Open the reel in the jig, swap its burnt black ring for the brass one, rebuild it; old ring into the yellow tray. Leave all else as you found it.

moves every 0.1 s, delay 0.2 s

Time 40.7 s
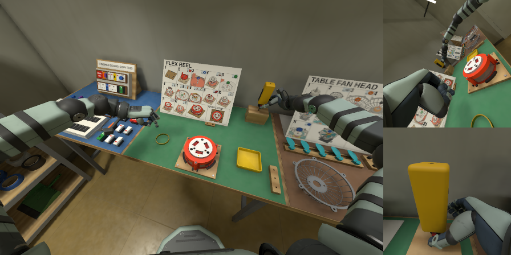C546 R599603392445571544563500578068t512499604i518579605m503579605r490579602e610557280 L465592343541591508411542482000t517463567i515460604m505463562r491466555e389551273

R506478489493489490500i500499500m500498500r500499500
R503474494491487486500t500502500i500497500
R497475499491487484500t501510500i500493500m500496500r500497500
R490478504491488482500t500501499i500498500
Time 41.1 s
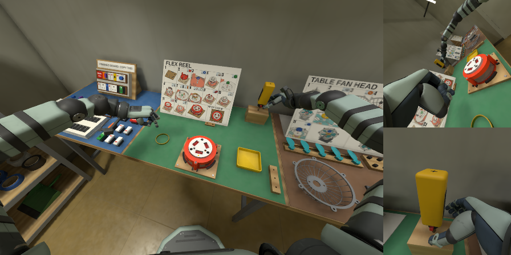C546 R600598387447577536556500583065t512501605i518578605m504579605r490579602e610553278 L465592343541591508411542482000t517463567i515460604m505463562r491466555e389551274

R485481507492490481500t500501500i500497500m500498500r500496500
R482483508493491482500t500510500i500492500m500495500
R483486507493492484500t501519499i500487500m500493500r500492500
R487490504495494489500t502526496i500485499m500491499
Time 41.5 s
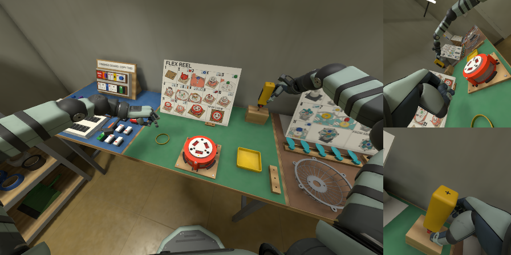C546 R598589388464592516540499592058t513505604i518574605m504575605r490576602e597542286 L465592343541591508411542482000t517463567i515460604m505463562r491466555e389551273

R487492501498496494500t502523495i500485498m500493499
R489493499501498496500t504526491i500480495m500489498r500498500
Rt505527491i500479495m500488498r500495500
Ri500480496r500492500
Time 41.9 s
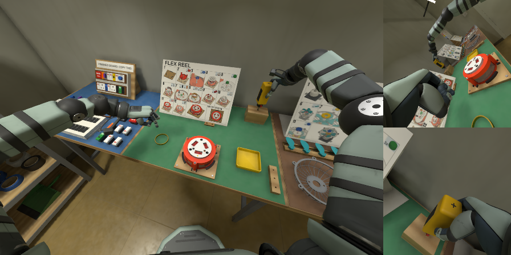C546 R595586389478597506533502594038t511517604i517567605m504568605r490568602e584539292 L465592342541591508411542482000t517463567i515460604m505463562r491466555e388550272

Rt507527491m500490498
hold
hold
hold
